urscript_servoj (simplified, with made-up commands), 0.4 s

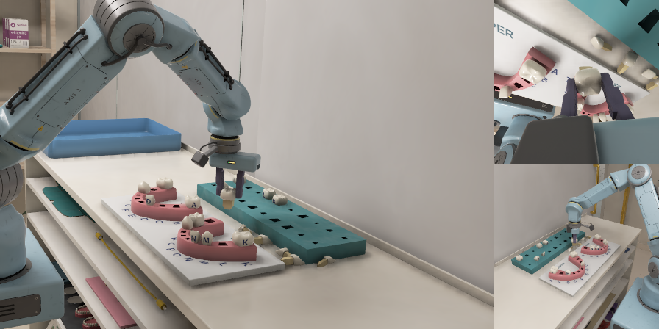R joints 43 39 55 106 -56 65 -30, 540 -44 96, 0 0 -100, 67 -75 0, 32. Torso joints 494. Base. Camera -87 -1200 471, 50 84 -23, 87 -50 6
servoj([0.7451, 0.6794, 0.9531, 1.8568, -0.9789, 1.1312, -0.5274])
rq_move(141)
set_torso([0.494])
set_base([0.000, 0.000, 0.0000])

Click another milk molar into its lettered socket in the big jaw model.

servoj([0.8343, 0.5727, 0.9191, 2.0109, -0.8760, 1.0043, -0.1337])
rq_move(255)
